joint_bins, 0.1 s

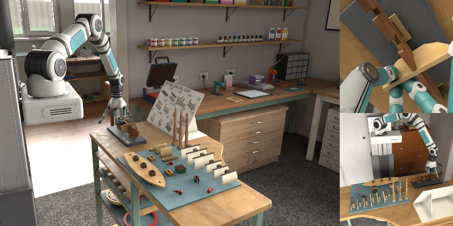R joints -49 61 83 -1 37 133, 455 449 85, 0 -1 -100, 10 -99 1, 3, tips 0 -9 146, 101 -33 139, 6 8 146, -6 8 147, -100 -32 140. Torso joints 859. Base. Camera -27 -1207 703, 42 85 -31, 90 -44 2

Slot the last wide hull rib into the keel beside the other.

128 128 128 128 128 128 0 128 128 128 128 128 128 128 128 128 128 128 128 128 128 128 128 128 128 128
